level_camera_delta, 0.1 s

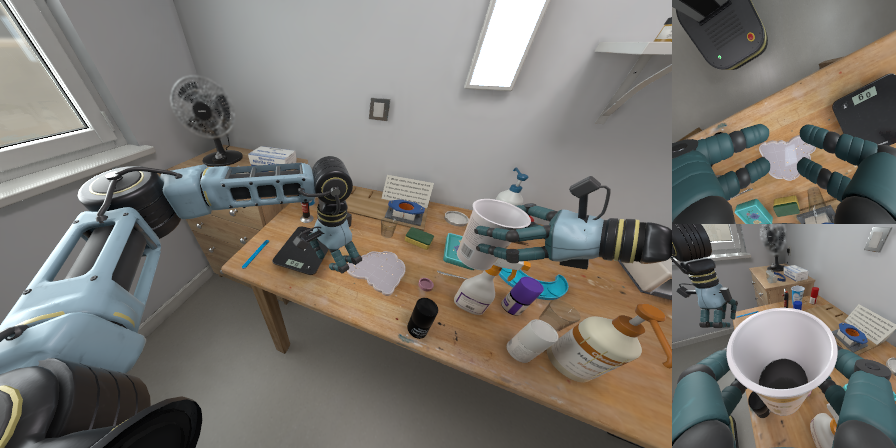R 298 274 324, -62 42 66, 73 0 69, 68, tips 19 -44 131, 19 41 131, -19 39 131, -19 -42 131. L -8 411 364, 0 100 1, -63 0 78, 25, tips 19 21 109, 19 -21 109, -19 -21 109, -19 20 109. Base. Head 23 39. Camera 619, 0 63 78, 100 0 0

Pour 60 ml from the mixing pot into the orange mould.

R500501503500500500485t500511500i500481498m500481498r500521498 L500502503500500500501t500500500i500500500m500500500r500500500 B527512500 E500500
